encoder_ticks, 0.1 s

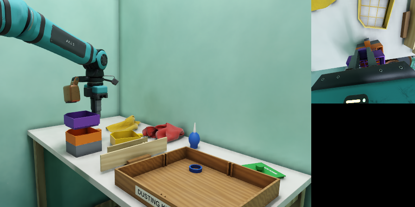R joints 1 4 102 0 73 -153, 686 -13 136, 1 0 -100, -47 -88 0, 21. Camera -211 -584 367, 93 32 -17, 33 -94 2
2061,2089,3214,2048,2884,303,21

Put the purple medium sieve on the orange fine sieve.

2075,2083,3232,2043,2880,288,0
